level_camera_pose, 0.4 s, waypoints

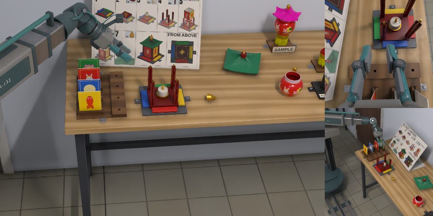R -90 1109 1537, 70 71 8, 12 0 -99, 26. Base. Camera 1284, 2 66 75, 100 -3 0
R478777634570571508512500401026 B500500500

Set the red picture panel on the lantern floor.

R450785636569572508511500401026
